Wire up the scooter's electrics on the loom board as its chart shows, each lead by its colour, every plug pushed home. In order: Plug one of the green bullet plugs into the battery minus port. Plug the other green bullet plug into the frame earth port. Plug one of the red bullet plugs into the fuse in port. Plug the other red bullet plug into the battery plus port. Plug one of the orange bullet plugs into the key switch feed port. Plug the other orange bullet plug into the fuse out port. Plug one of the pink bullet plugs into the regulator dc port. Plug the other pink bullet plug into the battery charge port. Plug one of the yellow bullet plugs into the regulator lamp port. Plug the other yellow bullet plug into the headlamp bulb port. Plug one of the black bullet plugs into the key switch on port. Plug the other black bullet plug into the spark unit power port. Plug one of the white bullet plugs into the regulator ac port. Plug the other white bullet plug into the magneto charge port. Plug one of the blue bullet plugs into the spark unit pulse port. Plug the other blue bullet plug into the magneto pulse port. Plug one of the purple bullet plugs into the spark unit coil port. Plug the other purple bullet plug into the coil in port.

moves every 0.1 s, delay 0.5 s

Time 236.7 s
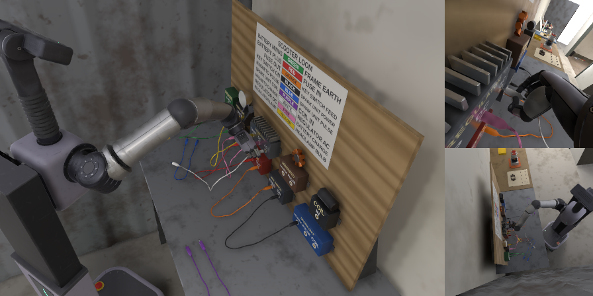C540 R536718495547587515530500405002t515528590i515547592m505538554r492536548e474645456

R500500500507499476500t504524484m500501500
R500500501508499474500i505478482m500500499r500500499
R502500502507499480500
R504499504t505524484i506477481
R506499505
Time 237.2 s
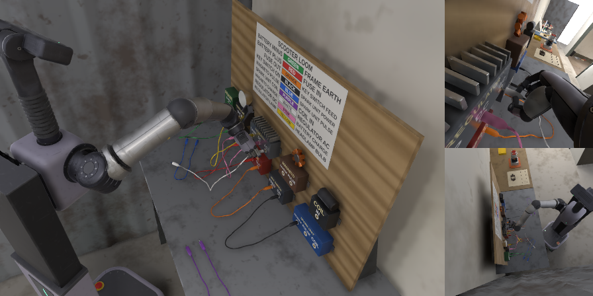C540 R537718495554582517530499405002t514528590i516547592m505538554r492536548e473645456

R507499505
R507499506500500499500
R509499507
R510500508
R511500508
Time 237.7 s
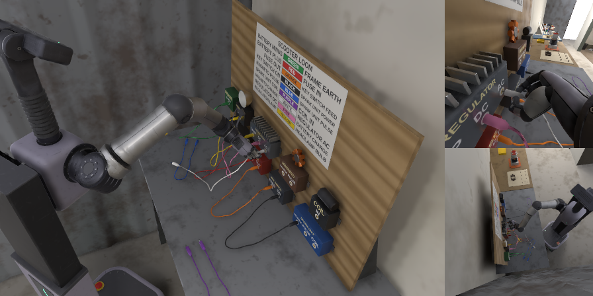C540 R538718496569569522530500405001t513529590i515547592m505538553r492536547e471644459

hold
R508500506
hold
hold
hold
